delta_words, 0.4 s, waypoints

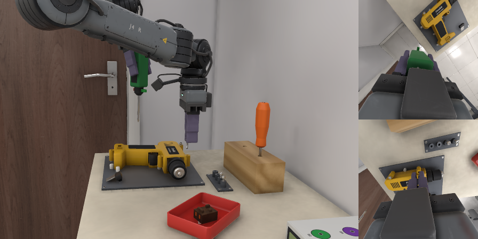R 35 209 834, 0 100 0, 17 0 -98, 8. L -118 57 1046, 24 95 -22, -64 -1 -77, 46. Base. Camera 297, 0 19 98, 100 -2 0

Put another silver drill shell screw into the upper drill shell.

R right 1 down 7 tipaway 0 close 8 L up 1 tipaway 0 close 9 B500500500
